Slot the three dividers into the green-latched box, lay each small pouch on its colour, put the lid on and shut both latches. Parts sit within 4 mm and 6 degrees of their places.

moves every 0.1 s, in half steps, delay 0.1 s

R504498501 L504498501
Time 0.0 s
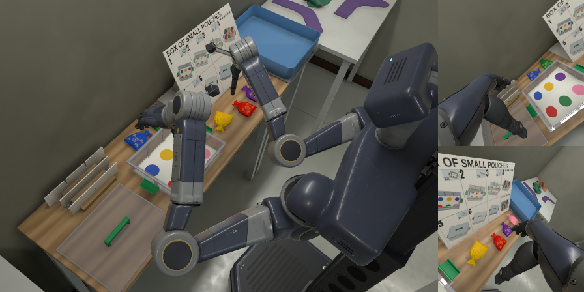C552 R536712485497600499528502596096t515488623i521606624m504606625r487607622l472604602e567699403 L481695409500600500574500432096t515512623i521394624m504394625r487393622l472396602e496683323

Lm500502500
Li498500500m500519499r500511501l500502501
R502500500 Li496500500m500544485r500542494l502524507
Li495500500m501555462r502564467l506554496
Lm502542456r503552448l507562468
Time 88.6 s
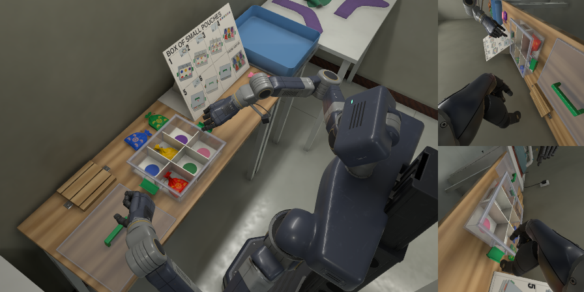C552 R517749469458585531432493427032t515514624i515579625m506543574r490540566l478539560e624727502 L458725367428558539453500412024t515480624i515426626m506457574r490460566l479461560e516754300

R552508592499498492500e553508493
R552508592499498492500e545506492
R552506592497496492500e540510491
R552508590497496492500e527504494
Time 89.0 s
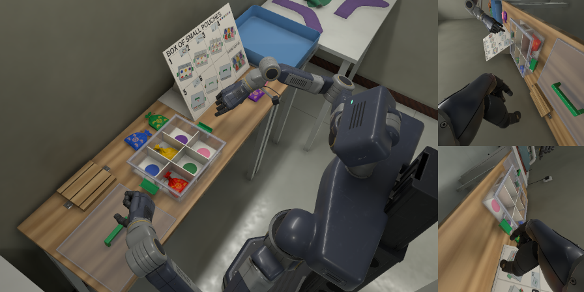C552 R529751489462588528434495425032t515514624i515579625m506543574r490540566l478539560e636730500 L458725367428558539453500412024t515480624i515426626m506457574r490460566l479461560e516754300

R552510590497498492500e523500495
R552510590497498492500e517498496
R552512590499496492500e508494499
R552514590499496492500e502490502
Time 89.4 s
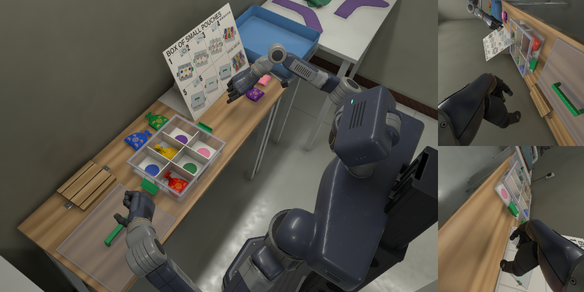C552 R541753509466591525435497424032t515514624i515579625m506543574r490540566l478539560e642731499 L458725367428558539453500412024t515480624i515426626m506457574r490460566l479461560e516754300

R553516588497498492500e497488504
R549518583499498492500e491488505
R544520575499498494500e485490506
R533522555499498494500e485494504
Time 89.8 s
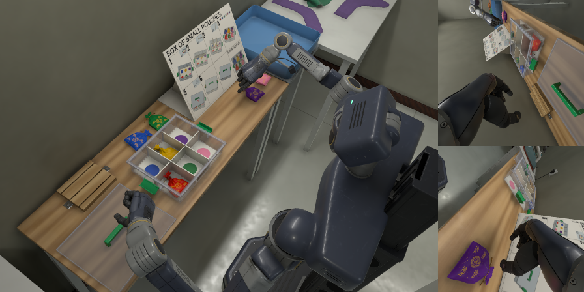C552 R552757528471593523437499422032t515514624i515579625m506543574r490540566l478539560e642729499 L458725367428558539453500412024t515480624i515426626m506457574r490460566l479461560e516754300

R519522535e487496504
R508514515
hold
R502498498
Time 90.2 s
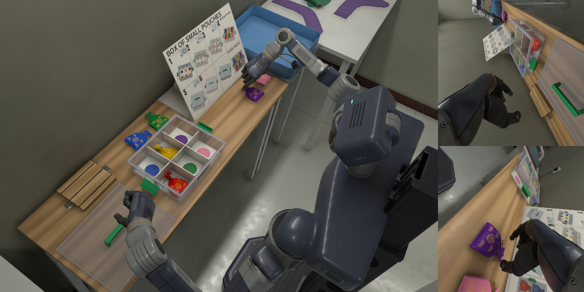C552 R557761537473594521438500421032t515514624i515579625m506543574r490540566l478539560e640728500 L458725368428558538453500412024t515480624i515426626m506457574r490460566l479461560e516754300

hold
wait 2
R500498498
R499498496
hold
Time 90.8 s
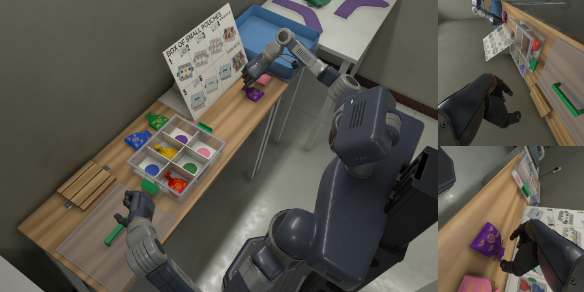C552 R557761537473594522438500422032t515514624i515579625m506543574r490540566l478539560e640728500 L458725367428558539453500412024t515480624i515426626m506457574r490460566l479461560e516754300

hold
hold
R504512499
R504524501
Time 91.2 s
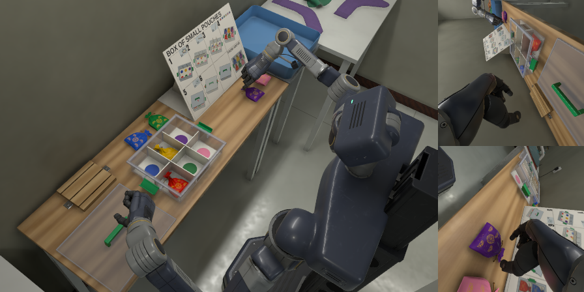C552 R557761536473594522438500422032t515514624i515579625m506543574r490540566l478539560e640728500 L458725367428558539453500412024t515480624i515426626m506457574r490460566l479461560e516754300

R504526501
R502524498
R502522498
R500518498
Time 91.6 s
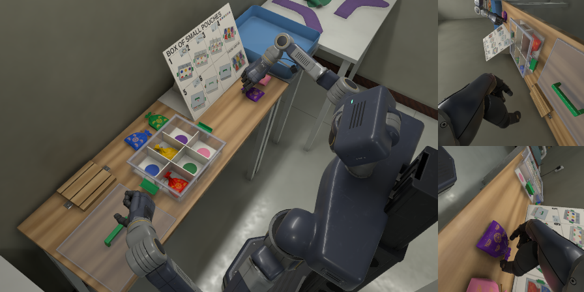C552 R557767536473594522438500422032t515514624i515579625m506543574r490540566l478539560e640731499 L458725367428558539453500412024t515480624i515426626m506457574r490460566l479461560e516754300

R500510498
hold
hold
Rt500505500i500496500
Rt500506500i500495500
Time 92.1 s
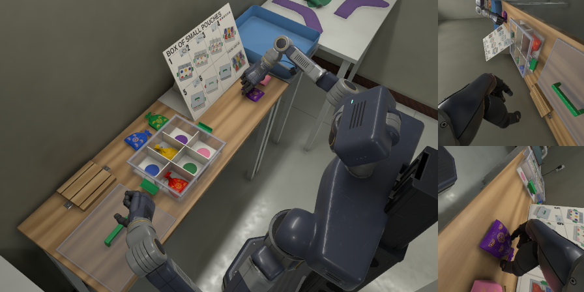C552 R557769536473594522438500422032t515514624i515579625m506543574r490540566l478539560e640733499 L458725367428558539453500412024t515480624i515426626m506457574r490460566l479461560e516754300

R502498500i500495500
Rt500504500i500495500
Rt500504500i500495500
Ri500495500
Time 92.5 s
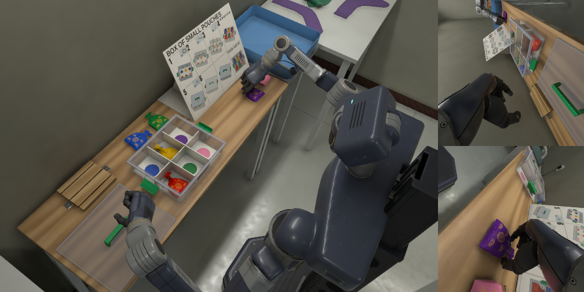C552 R557769536473594522438500422024t515519624i515574626m506543574r490540566l478539560e640733499 L458725367428558539453500412024t515480624i515426626m506457574r490460566l479461560e516754300

Rt500504500i500494500
Rt500504500i500494500
Rt500504500i500494500
Rt500504500i500493500
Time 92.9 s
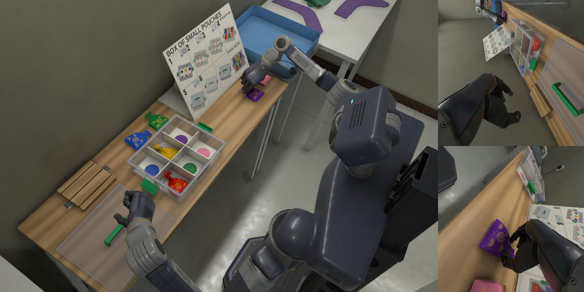C552 R557769536473594522438500422018t515523624i515569626m506543574r490540566l478539560e640733499 L458725367428558539453500412024t515480624i515426626m506457574r490460566l479461560e516754300

Rt500504500i500493500
Rt500505500i501492499
Rt500505500i501492499
Rt500505500i501492500
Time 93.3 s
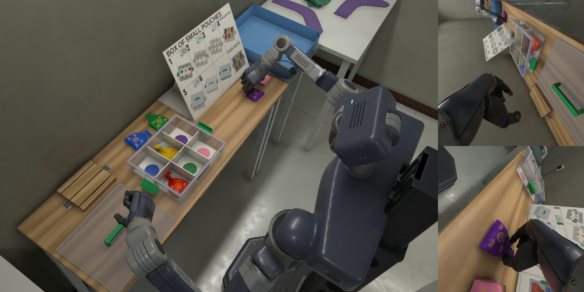C552 R557769536473594522438500422011t515526625i515562626m506543574r490540566l478539560e640733499 L458725367428558539453500412024t515480624i515426626m506457574r490460566l479461560e516754300

Rt500506500
Rt500506500i501493500
Rt500507499i501491498
Rt500507500i502490498
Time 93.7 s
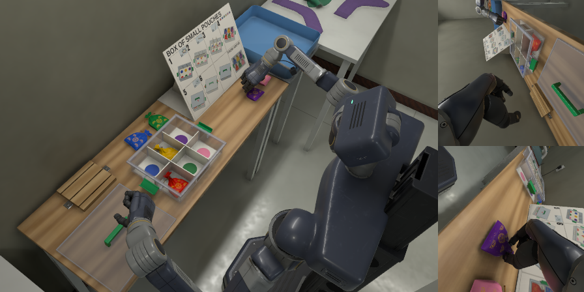C552 R557769536473594522438500422004t515531625i516557627m506543574r490540566l478539560e640733499 L458725367428558539453500412024t515480624i515426626m506457574r490460566l479461560e516754300

Rt500507499i501491497
Rt500507499i500497499
Rt500505499
Rt501507498i501494498m500500499r500500499l501500499
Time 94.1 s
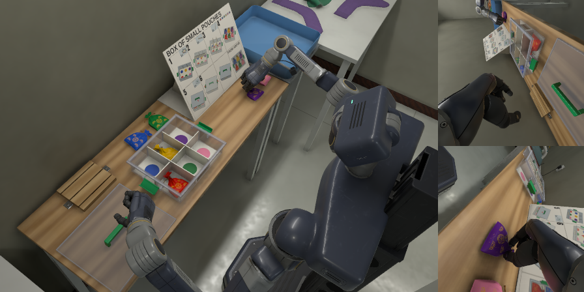C552 R557769536473594522438500422000t515534625i516554626m506543574r490540566l478539560e640733499 L458725367428558539453500412024t515480624i515426626m506457574r490460566l479461560e516754300

Rm500500497r500500498l501500498
Rr500500497l501500497
Rm500500497
Rm500500498r500501498
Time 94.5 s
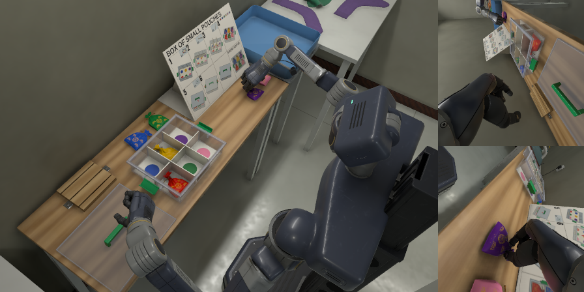C552 R557769536473594522438500422000t515535625i516553626m506543572r490540564l479539557e640733499 L458725367428558539453500412024t515480624i515426626m506457574r490460566l479461560e516754300

Rm500500498l500501499
Rr500501499
hold
R502494498
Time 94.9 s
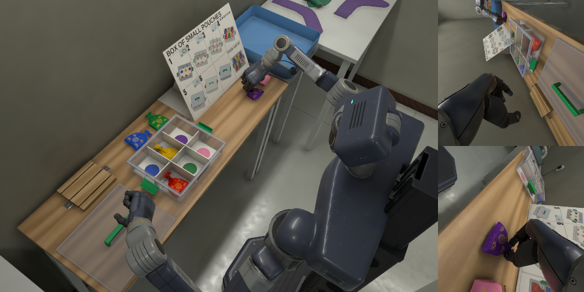C552 R557769536473594522438500422000t515535625i516553626m506544569r490541562l479540556e640733499 L458725367428558539453500412024t515480624i515426626m506457574r490460566l479461560e516754300

R502482498
R502466498
R503450494e503470506
R501438490
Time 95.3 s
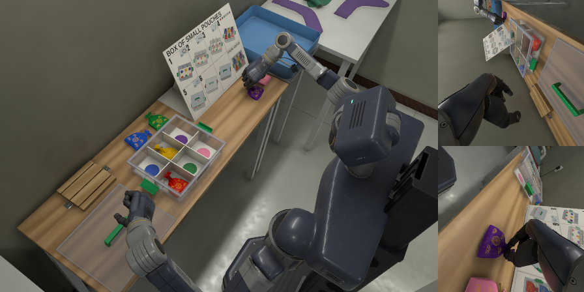C552 R557764536473594522438500422000t515535625i516553626m506543569r490541562l479540556e640731499 L458725368428558538453500412024t515480624i515426626m506457574r490460566l479461560e516754300

R496428483
R478430471
R454440449500500502500e483476508
R437454433499500504500e479482507
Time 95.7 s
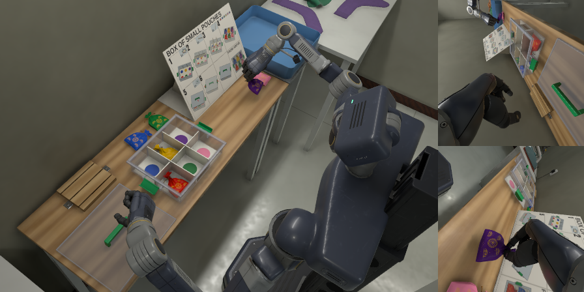C552 R554750532473594522438500422000t515535625i516553626m506543569r490541562l479540556e640724500 L458725367428558538453500412024t515480624i515426626m506457574r490460566l479461560e516754300

R429464426e473486506
R428472423499500504500e465490507
R427478425e459492506
R427482425501500504500e455492506
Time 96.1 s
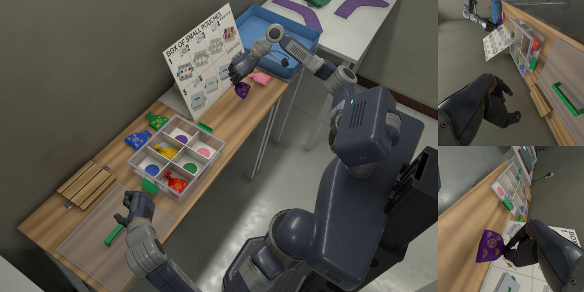C552 R538743516471593522438499422000t515535625i516553626m506543569r490541562l479540556e634721502 L458725367428558538453500412024t515480624i515426626m506457574r490460566l479461560e516754300

R426482423e453490504
R428484423499500504500e447488503
R428486423499498504500e445488501
R426488423499498504500e440488498
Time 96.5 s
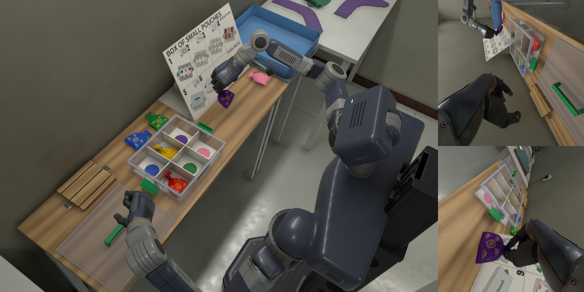C552 R521739499469593522438498422000t516535625i516553626m506543569r490541562l479540556e624718503 L458725367428558538453500412024t515480624i515426626m506457574r490460566l479461560e517754300

R426490423501500504500e432484495
R426492423501500504500e433482491
R426490423499500506500
R427492425
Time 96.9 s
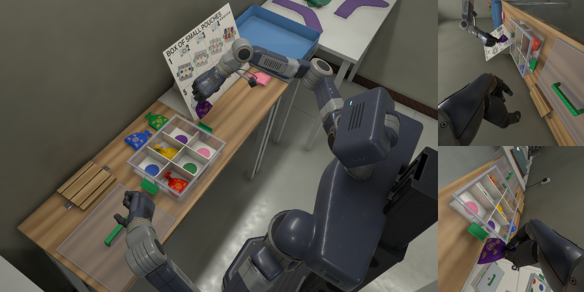C552 R504737483467592522438497421000t515535625i516553626m506543569r490541562l479540556e609714502 L458725367428558539453500412024t515480624i515426626m506457574r490460566l479461560e516754300

R433496428501500504500e428486478
R442496438e439486477
R458498452e458492482
R476502472e475498489
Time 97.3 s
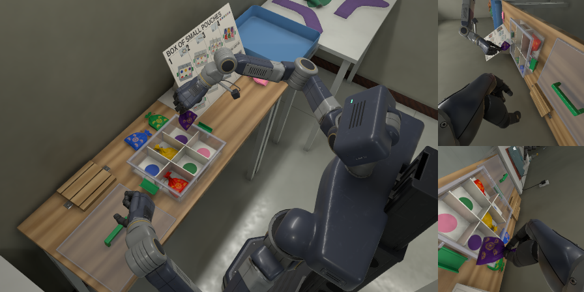C552 R490737468465591523438496421000t515535625i516552626m506543569r490541562l479540556e594711498 L458725367428558539453500412024t515480624i515426626m506457574r490460566l479461560e517754300

R491498489500500502500
hold
hold
R502498500500500502500
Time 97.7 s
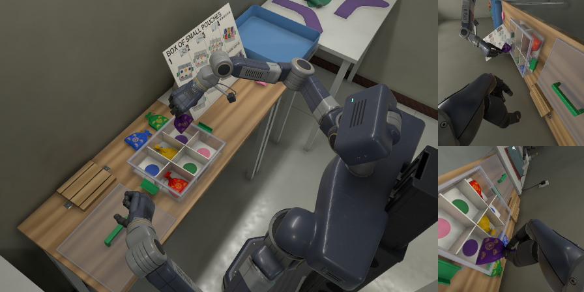C552 R487737466465591523438496421000t516535625i516552626m506543569r490541562l479540556e591710496 L458725367428558539453500412024t515480624i515426626m506457574r490460566l479461560e517754300

hold
hold
hold
R504500501
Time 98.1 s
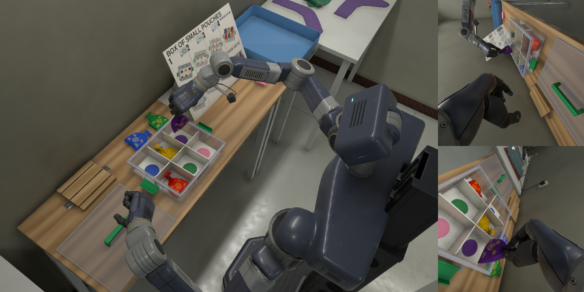C552 R487737466464590523438495421000t516535625i517552626m506543569r490541562l479540556e591711496 L458725367428558539453500412024t515480624i515426626m506457574r490460566l479461560e517754300

Rt500505499
hold
R504498501
hold
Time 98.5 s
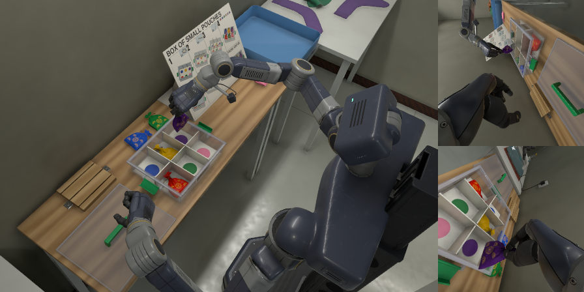C552 R487737466464590523438495421000t515536625i517551625m506543569r490541562l479540556e591711496 L458725367428558539453500412024t515480624i515426626m506457574r490460566l479461560e517754300

hold
hold
hold
hold
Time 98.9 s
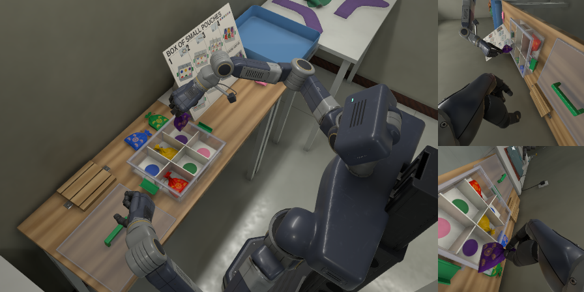C552 R487737466464590523438495421000t515536625i517551625m506543569r490541562l479540556e591711496 L458725367428558539453500412024t515480624i515426626m506457574r490460566l479461560e517754300

hold
hold
hold
hold
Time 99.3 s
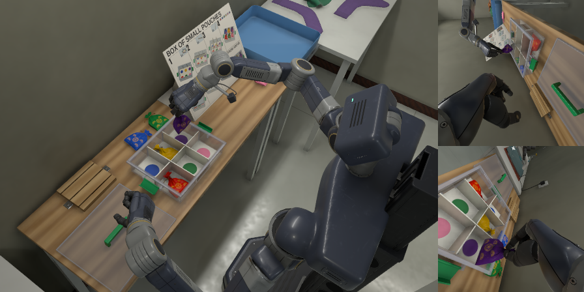C552 R487737466464590523438495421000t515535625i517551625m506543569r490541562l479540556e591711496 L458725367428558539453500412024t515480624i515426626m506457574r490460566l479461560e517754300

hold
hold
hold
hold
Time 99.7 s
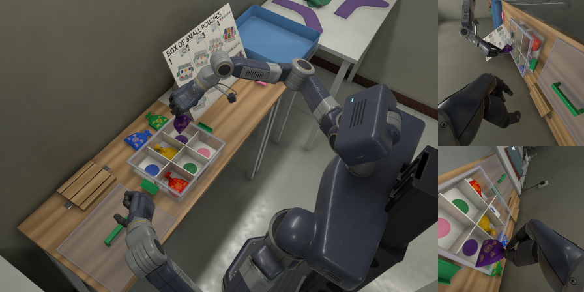C552 R487737466464590523438495421000t515535625i517551625m506543569r490541562l479540556e591711496 L458725367428558539453500412024t515480624i515426626m506457574r490460566l479461560e517754300

hold
hold
hold
hold
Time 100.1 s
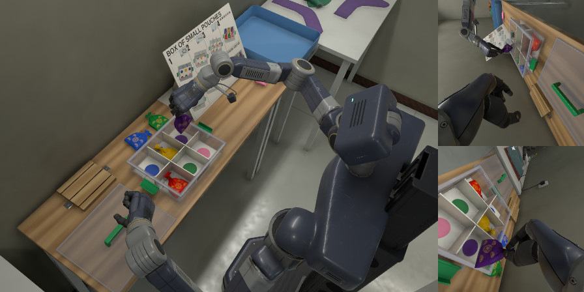C552 R487737466464590523438495421000t515535625i517551625m506543569r490541562l479540556e591711496 L458725367428558539453500412024t515480624i515426626m506457574r490460566l479461560e517754300

hold
hold
hold
hold
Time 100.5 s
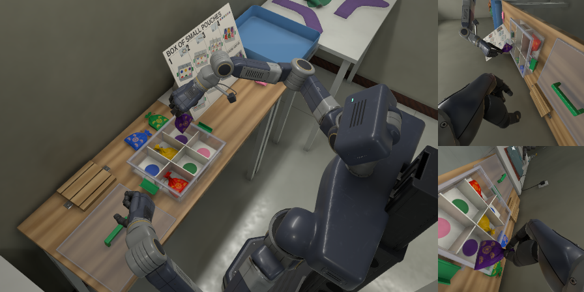C552 R487737466464590523438495421000t514535625i517551625m506543569r490541562l479540556e591711496 L458725367428558539453500412024t515480624i515426626m506457574r490460566l479461560e517754300

hold
hold
hold
hold
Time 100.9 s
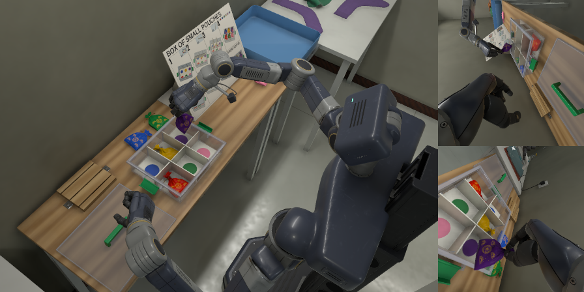C552 R487737466464590523438495421000t514536625i517551625m506543569r490541562l479540556e591711496 L458725367428558539453500412024t515480624i515426626m506457574r490460566l479461560e517754300

hold
hold
hold
hold
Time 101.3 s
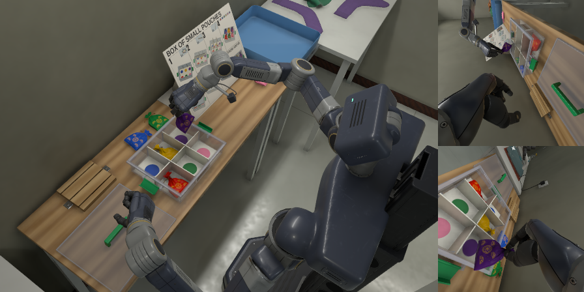C552 R487737466464590523438495421000t514536625i517551625m506543569r490541562l479540556e591711496 L458725367428558539453500412024t515480624i515426626m506457574r490460566l479461560e517754300

hold
hold
hold
hold
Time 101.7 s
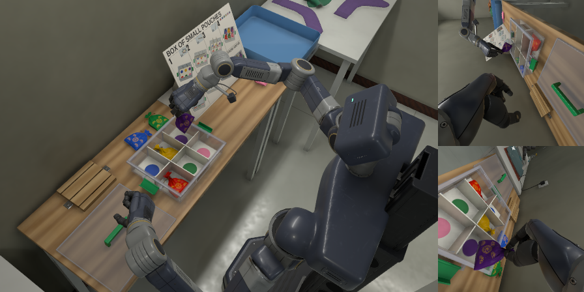C552 R487737466464590523438495421000t514536625i517551625m506543569r490541562l479540556e591711496 L458725367428558539453500412024t515480624i515426626m506457574r490460566l479461560e517754300

hold
hold
hold
hold
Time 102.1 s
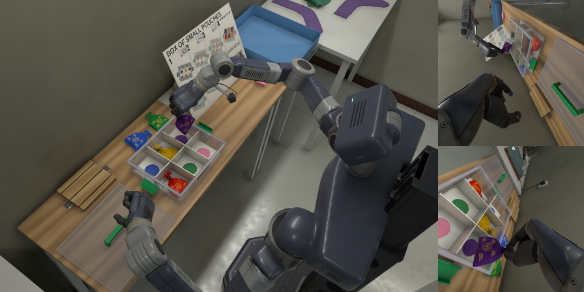C552 R487737466464590523438495421000t515536625i517551625m506543569r490541562l479540556e591711496 L458725367428558539453500412024t515480624i515426626m506457574r490460566l479461560e517754300

hold
hold
hold
hold
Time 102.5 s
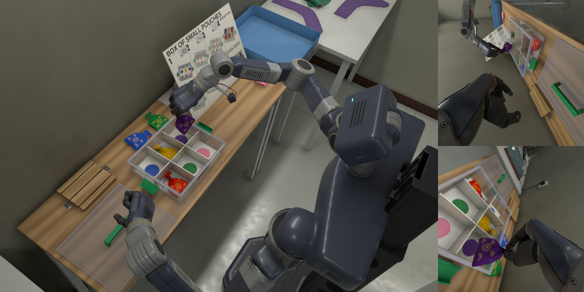C552 R487737466464590523438495421000t515535625i517551625m506543569r490541562l479540556e591711496 L458725367428558539453500412024t515480624i515426626m506457574r490460566l479461560e517754300

hold
hold
hold
hold
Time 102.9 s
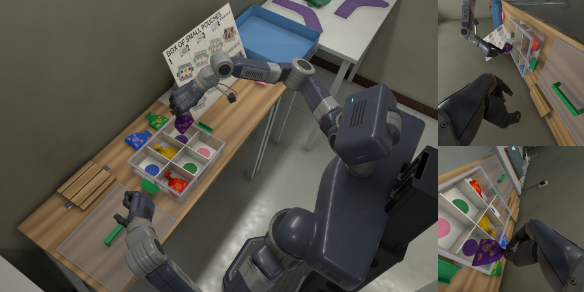C552 R487737466464590523438495421000t515535625i517551625m506543569r490541562l479540556e591711496 L458725367428558539453500412024t515480624i515426626m506457574r490460566l479461560e517754300

hold
R508508489498500502500
R511518475498502502500
R514526470496504501500
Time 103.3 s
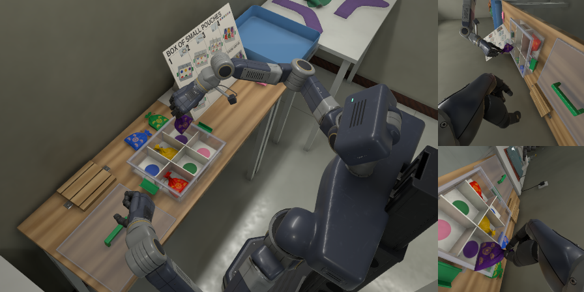C552 R488738464463590522438494422000t514535625i517551625m506543569r490541562l479540556e592711496 L458725367428558539453500412024t515480624i515426626m506457574r490460566l479461560e517754300

R514528470495504503500
R515538480
R514544488e512522504
R513546494e512518504
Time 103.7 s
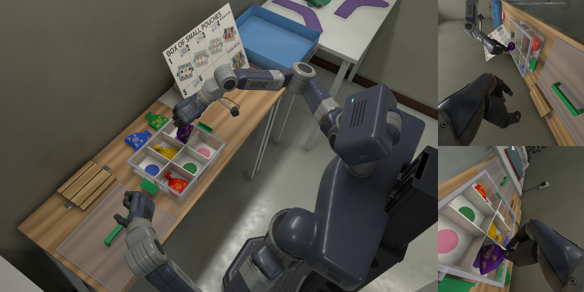C552 R490746459463590521437491423000t514535625i517551625m506543569r490541562l479540556e594716497 L458725367428558539453500412024t515480624i515426626m506457574r490460566l479461560e517754300

R511542495
R506536499
R501528506
R494522517500498500500
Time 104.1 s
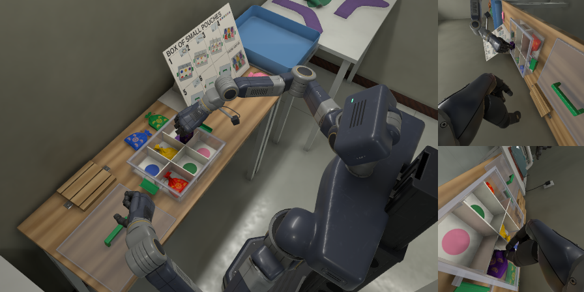C552 R492754458463590521437491423000t513535625i517551625m506543569r490541562l479540556e596720498 L458725367428558539453500412024t515480624i515426626m506457574r490460566l479461560e517754300

R486518526
R484518528500498500500
R486520526500496500500
R489520523
